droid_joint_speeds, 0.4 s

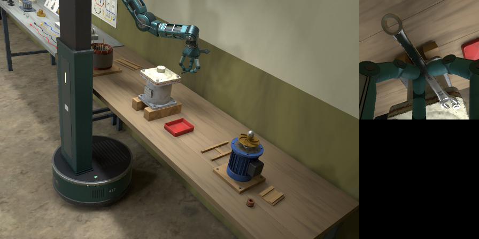R joints 63 37 62 38 -101 88, 359 -409 226, -2 -4 -100, -81 -58 4, 8, tips 0 -8 137, 18 10 137, -7 4 137. Torso joints 834. Base. Camera -893 -1738 986, 59 63 -51, 78 -62 13

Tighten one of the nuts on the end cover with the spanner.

[0.05, 0.00, -0.01, 0.02, -0.01, -0.02, 1.00, 0.000, 0.000, 0.000, 0.000, 0.000, 0.000, 0.000, 0.000, 0.000, 0.000, 0.000, 0.000, 0.000]
